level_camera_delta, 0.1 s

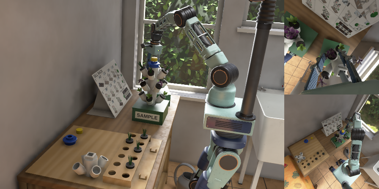R 83 538 1855, -9 99 11, -59 -14 80, 54. Base. Camera 790, 2 36 93, 100 -5 0

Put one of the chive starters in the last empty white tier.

R501493499500500500500 B500500500
